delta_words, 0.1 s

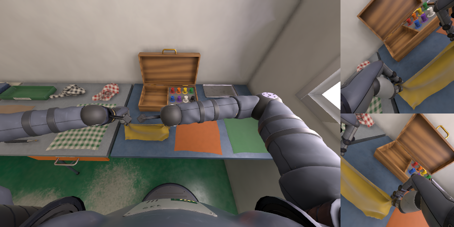R -24 490 328, 0 100 0, -12 0 99, 0, tips 14 37 125, 23 46 124, 6 49 125, -10 43 56, -22 42 51. L -221 492 329, 1 100 0, -14 0 -99, 0, tips 15 -39 125, 24 -48 125, 7 -50 125, -10 -43 56, -22 -41 51. Base. Head 0 52. Camera 592, 0 78 62, 100 0 0

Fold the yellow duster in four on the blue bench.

R right 1 up 16 away 17 tipaway 0t507541478i493482490m498481488r500500500l500500500 L up 17 away 17 tipaway 0t506460478i492518490m497516490r500500500l500500500 B500500500
